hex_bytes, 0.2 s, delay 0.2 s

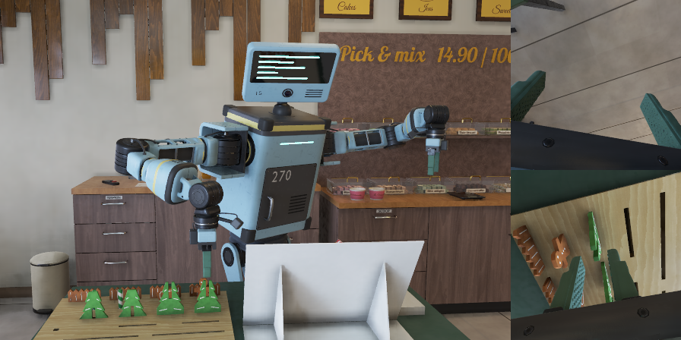R -130 425 1249, 0 100 0, 12 0 -99, 28. L 668 216 1782, -1 100 0, 48 0 88, 110. Base. Camera 1367, 0 12 99, 100 0 0

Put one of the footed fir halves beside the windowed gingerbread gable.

7FE7FF905800800800BF0800800800800800800000800800800
